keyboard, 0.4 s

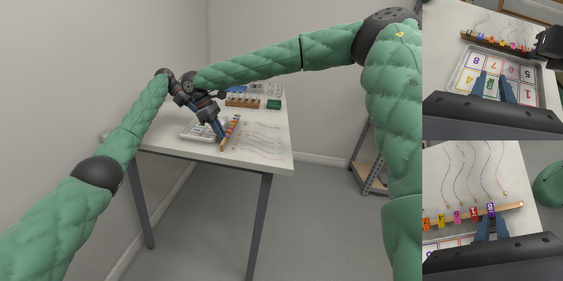R 38 310 636, 48 87 -15, -31 1 -95, 15. L -47 277 795, 74 65 -19, -26 1 -97, 28. Camera 343, 0 47 88, 100 0 0

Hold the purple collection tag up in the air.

R> a3 r25 w8 i1 e4 j2 x4 L> d10 r4 w8 i2 q2 l1
